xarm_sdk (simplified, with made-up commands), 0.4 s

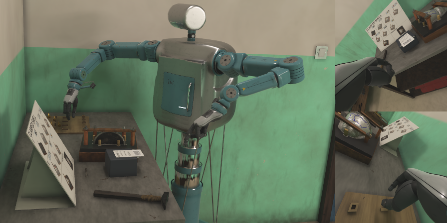R 456 -407 929, -2 1 -100, 91 42 -2, 16, tips 16 25 125, 16 68 125, 6 43 75. L 379 359 988, 0 0 -100, -95 30 0, 0, tips 33 -78 95, 29 -110 121, 5 -40 64. Base. Camera 1661 1331 1535, -72 -65 -26, -68 73 6
right.set_servo_cartesian([456.0, -407.5, 928.9, -179.0, -0.8, 115.1])
right.set_gripper_position(140)
right.move_thumb(15.7, 25.1, 124.6)
right.move_index(15.7, 68.5, 125.5)
right.move_middle(6.1, 43.4, 74.5)
left.set_servo_cartesian([379.3, 359.2, 987.9, -179.9, -0.1, -107.5])
left.set_gripper_position(0)
left.move_thumb(32.7, -78.1, 94.7)
left.move_index(29.1, -110.2, 120.9)
left.move_middle(5.2, -39.9, 64.3)
base.move(0.0, 0.0, 0.0)

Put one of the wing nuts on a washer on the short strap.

right.set_servo_cartesian([457.4, -498.0, 906.3, -179.8, 0.1, 117.1])
right.set_gripper_position(137)
right.move_thumb(15.5, 26.0, 124.0)
right.move_index(15.5, 68.7, 125.5)
right.move_middle(5.9, 43.4, 74.9)
left.move_thumb(32.7, -78.1, 94.6)
left.move_index(29.1, -110.0, 121.0)
left.move_middle(5.2, -39.9, 64.2)
